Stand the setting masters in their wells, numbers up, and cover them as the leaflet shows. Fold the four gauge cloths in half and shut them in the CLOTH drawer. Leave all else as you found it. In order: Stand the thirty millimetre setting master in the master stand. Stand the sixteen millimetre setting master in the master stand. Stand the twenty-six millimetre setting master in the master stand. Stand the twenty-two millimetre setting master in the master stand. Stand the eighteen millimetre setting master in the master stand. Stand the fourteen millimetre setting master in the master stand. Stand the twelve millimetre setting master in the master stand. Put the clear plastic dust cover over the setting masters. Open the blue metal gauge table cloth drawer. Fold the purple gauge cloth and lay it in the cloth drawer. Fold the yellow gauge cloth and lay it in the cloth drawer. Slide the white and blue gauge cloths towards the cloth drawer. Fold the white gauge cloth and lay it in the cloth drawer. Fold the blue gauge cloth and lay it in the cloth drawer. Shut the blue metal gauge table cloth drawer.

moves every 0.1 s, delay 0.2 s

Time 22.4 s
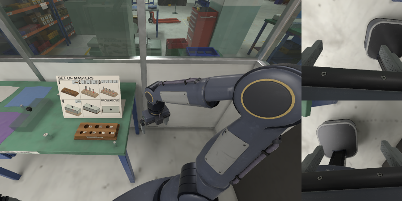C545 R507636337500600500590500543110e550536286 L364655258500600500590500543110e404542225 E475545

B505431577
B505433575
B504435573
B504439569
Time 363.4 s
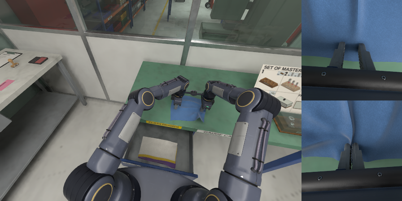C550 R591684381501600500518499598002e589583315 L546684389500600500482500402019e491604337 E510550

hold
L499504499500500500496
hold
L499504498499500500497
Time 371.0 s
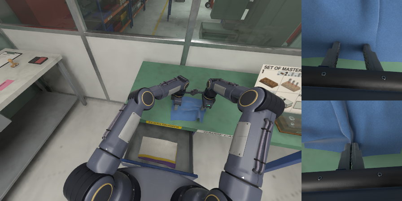C550 R591681381500600500518500598002e589581313 L546684389500600500482500402044e491604337 E510550

L500502506
L500502506
L500502505
L500502505
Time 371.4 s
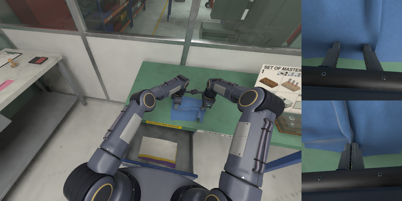C550 R591681381500600500518500598002e589581314 L546684391500600500482500402044e493608336 E510550

L500502505
L499502505
L499501503
L499502502
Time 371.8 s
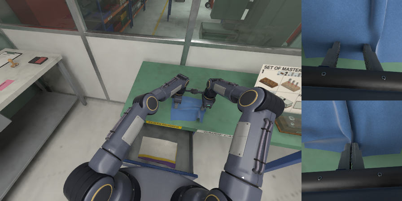C550 R591681381500600500518500598002e589581313 L547684393500600500483500402044e496612335 E510550

hold
hold
L499498499
L499497499
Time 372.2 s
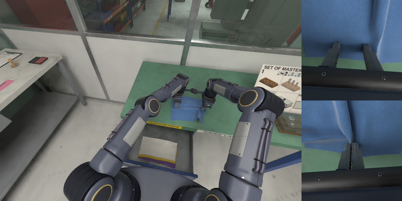C550 R591681381500600500518500598002e589581313 L547684394500600500483500402044e497613334 E510550

L498494499
L498491497501501500500
L498489496
L499491495
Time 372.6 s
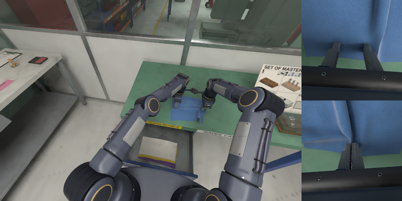C550 R591681380500600500518501598002e589581313 L547682394500600500482500402044e496610335 E510550

L499494494
L499497491
L499498490
L500499489
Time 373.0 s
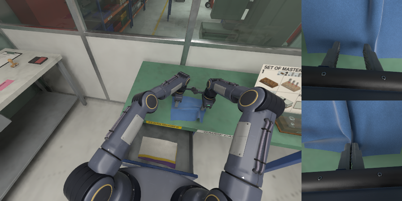C550 R591681380500600500518500598002e589581313 L547680392500600501482501402044e493605335 E510550

L500499490
L499499491
L499499493
L499499495
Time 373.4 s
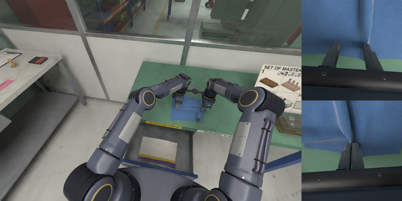C550 R591681380500600500518500598002e589581313 L547680388500600501482501402044e491600336 E510550

L499499496
hold
L499499499
hold
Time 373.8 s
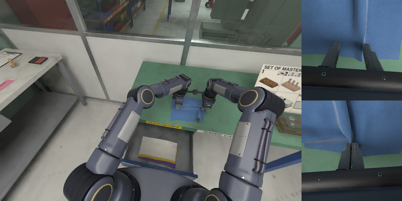C550 R591681380500600500518500598002e589581313 L547680387500600501482501402044e490599336 E510550

hold
R499497499
R499495499
R500493500
R500492500
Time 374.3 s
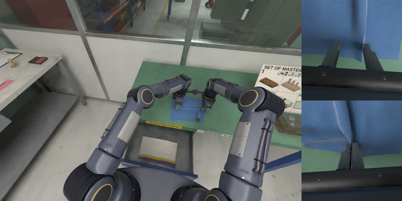C550 R591680380500600500518500598002e589581313 L547680387500600501482501402044e491599336 E510550

R500491500
R500491500
R500492500
R499493499
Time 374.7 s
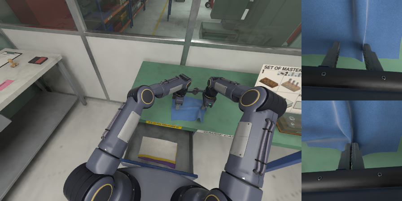C550 R591677381500600500518500598002e589579312 L547680387500600501482501402044e491599336 E510550

R499494499
R499496499
hold
R499498499501500500500
